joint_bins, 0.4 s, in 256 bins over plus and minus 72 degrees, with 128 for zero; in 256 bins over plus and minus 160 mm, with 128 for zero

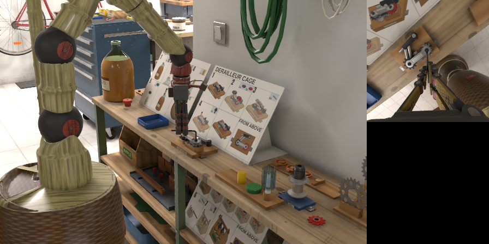R joints -32 2 29 104 -1 46 -132, 442 250 97, 0 -2 -100, -27 -96 2, 3. Torso joints 63. Base. Camera 155 -1301 708, 17 92 -35, 98 -19 -1

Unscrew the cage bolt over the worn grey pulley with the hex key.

127 129 127 126 128 129 145 0 128 128 128 128
